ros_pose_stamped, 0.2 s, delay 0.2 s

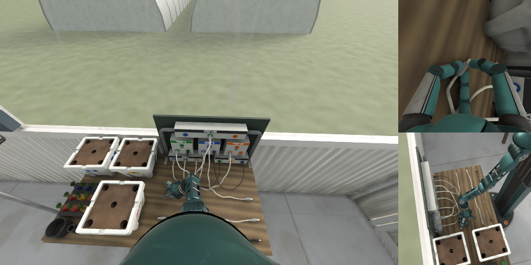R 478 154 779, 49 59 -64, 87 -31 38, 16, tips 0 -12 154, 17 10 153, -14 8 153. Base. Camera 107 -8 1694, 67 -7 -74, -10 -100 0
pose: {position: {x: 0.4776, y: 0.1544, z: 0.7794}, orientation: {x: -0.695, y: -0.582, z: -0.416, w: 0.074}}
gripper: {position: 0.0157}
thumb: {thumb_x: 0.0000, thumb_y: -0.0122, thumb_z: 0.1538}
index: {index_x: 0.0172, index_y: 0.0099, index_z: 0.1525}
middle: {middle_x: -0.0142, middle_y: 0.0082, middle_z: 0.1531}
base: {forward: 0.0000, left: 0.0000, turn_left: 0.000}

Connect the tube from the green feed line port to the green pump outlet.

pose: {position: {x: 0.4775, y: 0.1543, z: 0.7872}, orientation: {x: -0.696, y: -0.582, z: -0.413, w: 0.074}}
gripper: {position: 0.0009}
thumb: {thumb_x: 0.0000, thumb_y: 0.0026, thumb_z: 0.1470}
index: {index_x: 0.0175, index_y: 0.0095, index_z: 0.1525}
middle: {middle_x: -0.0002, middle_y: -0.0011, middle_z: 0.1450}
base: {forward: 0.0001, left: 0.0000, turn_left: 0.000}
